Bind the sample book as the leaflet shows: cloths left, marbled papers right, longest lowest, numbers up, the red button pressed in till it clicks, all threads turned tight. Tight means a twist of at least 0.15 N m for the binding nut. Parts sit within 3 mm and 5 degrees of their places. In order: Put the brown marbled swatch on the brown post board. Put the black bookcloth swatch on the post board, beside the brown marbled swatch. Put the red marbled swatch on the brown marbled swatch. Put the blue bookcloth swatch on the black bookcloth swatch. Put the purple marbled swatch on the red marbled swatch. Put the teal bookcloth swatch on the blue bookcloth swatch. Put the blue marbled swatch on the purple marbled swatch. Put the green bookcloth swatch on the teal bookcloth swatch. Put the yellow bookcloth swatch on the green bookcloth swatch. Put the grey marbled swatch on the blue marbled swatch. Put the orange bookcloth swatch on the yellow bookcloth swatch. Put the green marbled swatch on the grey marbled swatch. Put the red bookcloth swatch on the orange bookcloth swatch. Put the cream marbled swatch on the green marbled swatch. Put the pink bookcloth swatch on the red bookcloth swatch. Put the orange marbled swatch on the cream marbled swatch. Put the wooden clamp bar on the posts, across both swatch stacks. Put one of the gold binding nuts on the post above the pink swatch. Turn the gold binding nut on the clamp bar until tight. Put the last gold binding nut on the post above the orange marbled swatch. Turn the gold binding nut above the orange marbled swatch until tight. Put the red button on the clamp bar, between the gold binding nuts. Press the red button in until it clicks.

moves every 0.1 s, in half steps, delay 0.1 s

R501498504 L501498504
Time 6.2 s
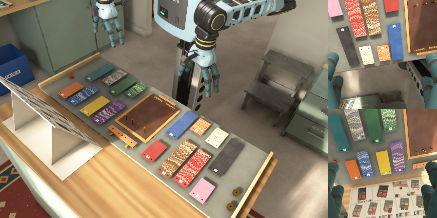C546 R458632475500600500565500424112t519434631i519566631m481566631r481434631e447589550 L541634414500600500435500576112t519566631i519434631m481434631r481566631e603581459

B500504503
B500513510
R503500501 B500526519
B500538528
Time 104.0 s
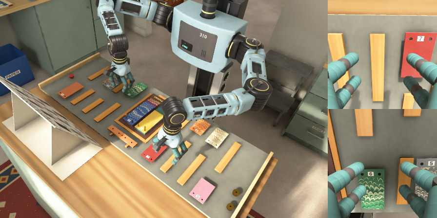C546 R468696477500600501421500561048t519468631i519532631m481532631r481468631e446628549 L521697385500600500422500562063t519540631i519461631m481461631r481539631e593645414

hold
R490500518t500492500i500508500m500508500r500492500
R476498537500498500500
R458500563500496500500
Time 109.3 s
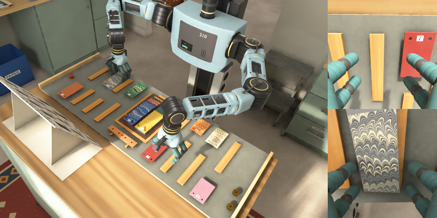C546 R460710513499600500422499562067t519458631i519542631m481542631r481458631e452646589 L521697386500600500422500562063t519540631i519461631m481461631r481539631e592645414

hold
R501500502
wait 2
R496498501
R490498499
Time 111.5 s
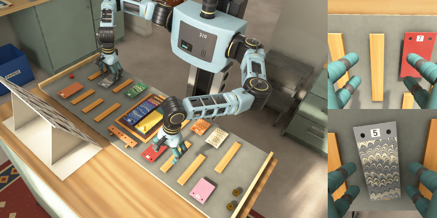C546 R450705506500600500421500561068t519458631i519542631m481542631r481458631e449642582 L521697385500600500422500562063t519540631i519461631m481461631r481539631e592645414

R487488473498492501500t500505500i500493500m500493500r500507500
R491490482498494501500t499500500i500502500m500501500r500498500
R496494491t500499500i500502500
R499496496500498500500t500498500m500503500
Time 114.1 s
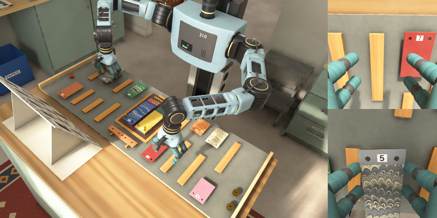C546 R451698495500600500415500553053t518465631i519535631m481535631r481465631e446638573 L521697386500600500422500562063t519540631i519461631m481461631r481539631e592645414

R580494395500506500500
R581498394
R581500394499506498500
R581500394
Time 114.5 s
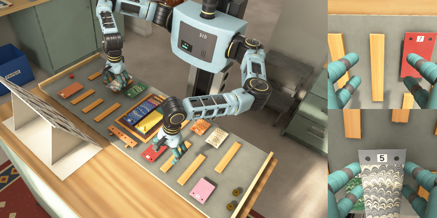C546 R463696477499600501417499556053t518465631i519535631m481535631r481465631e445631554 L521697385500600500422500562063t519540631i519461631m481461631r481539631e592645414

R580500395497504499500e533488378
R578500401497504499500e540490385
R573500407497506499500
R565502417
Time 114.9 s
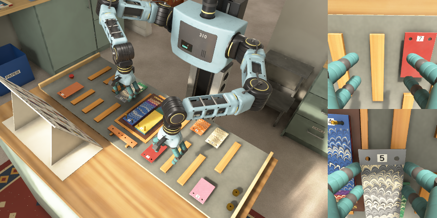C546 R476697460500600501418499558053t518465631i519535631m481535631r481465631e450629533 L521697385500600500422500562063t519540631i519461631m481461631r481539631e593645414

R555504428497504499500
R544510443497504499500
R534512454496506501500
R524514467
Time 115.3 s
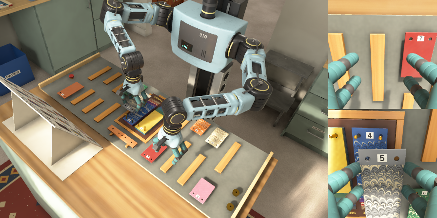C546 R485697448500600501420499560053t518465631i519535631m481535631r481465631e457629519 L521697385500600500422500562063t519540631i519461631m481461631r481539631e593645414

R517512479
hold
hold
hold
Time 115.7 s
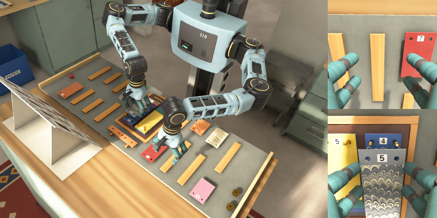C546 R488699444500600500421500561053t518465631i519535631m481535631r481465631e459631514 L521697385500600500422500562063t519540631i519461631m481461631r481539631e593645414

R499500503
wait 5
R499500506
hold
hold
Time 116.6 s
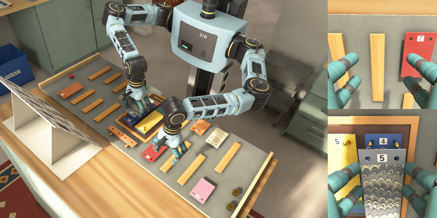C546 R488700444500600500421500561053t518465631i519535631m481535631r481465631e459631514 L521697385500600500422500562063t519540631i519461631m481461631r481539631e593645414

hold
hold
R493498493
R488498486
R487500484500502500500
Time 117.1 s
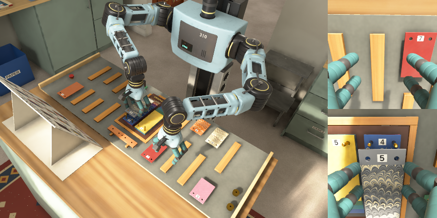C546 R487700443500600500421500561053t518465631i519535631m481535631r481465631e459631514 L521697385500600500422500562063t519540631i519461631m481461631r481539631e593645414

R490504488
R494506494
R497508499
R499510503
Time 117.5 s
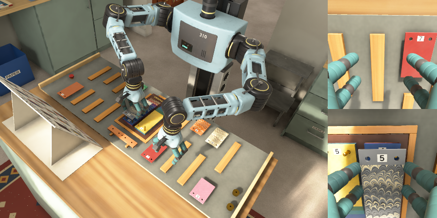C546 R485700441500600500422500562053t518465631i519535631m481535631r481465631e460632513 L521697385500600500422500562063t519540631i519461631m481461631r481539631e593645414

R501512502
R501510502
hold
hold
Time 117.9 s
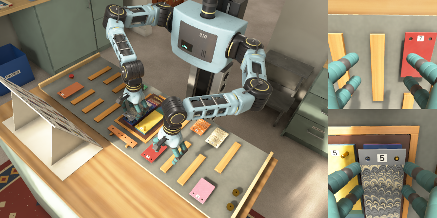C546 R485702441500600500422500562053t518465631i519535631m481535631r481465631e460633512 L521697385500600500422500562063t519540631i519461631m481461631r481539631e593645414

hold
R499500503
R501504504e503496498
R501508504
R501512504
R499516503
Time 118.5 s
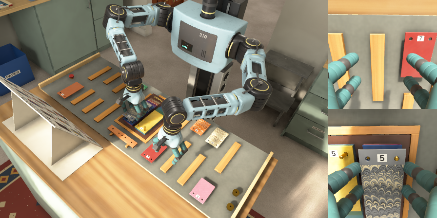C546 R485703441500600500422500562053t518465631i519535631m481535631r481465631e460633512 L521697385500600500422500562063t519540631i519461631m481461631r481539631e593645414

R499518503t500506500i500490499m500490499r500510499
Rt500502500i500497500m500497500r500503500
R501504502t500499500i500501500m500501500r500499500
R501496502t500497500i500503500m500503500r500497500
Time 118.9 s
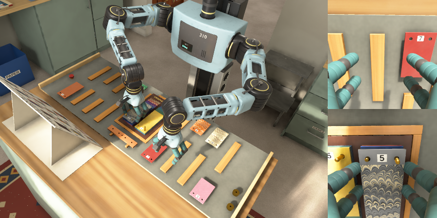C546 R485706441500600500422500562054t518465631i519535631m481535631r481465631e460634512 L521697385500600500422500562063t519540631i519461631m481461631r481539631e593645414

R501492502t500499500i500501500m500501500r500499500
R499474503t500498500i500502500m500502500r500498500
R494456506t500497500i500503500m500503500r500497500
R468444516
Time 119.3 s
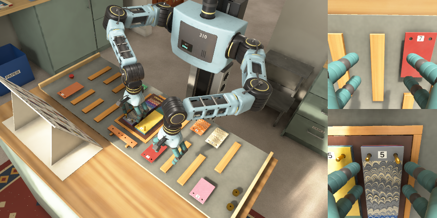C546 R485705441500600500422500562058t518463631i519537631m481537631r481463631e460633512 L521697385500600500422500562063t519540631i519461631m481461631r481539631e593645414

R435444533
R405462545
R385480554e458494568
R377496557
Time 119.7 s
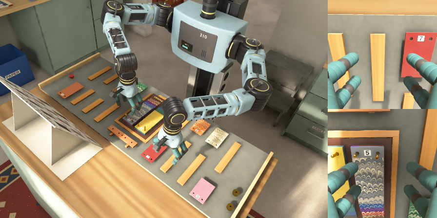C546 R477696445500600499422500562063t518460631i519540631m481540631r481461631e456630519 L521697385500600501422500562063t519540631i519461631m481461631r481539631e593645414

R375500558
R375500558
R376500560
R376500560e479510552
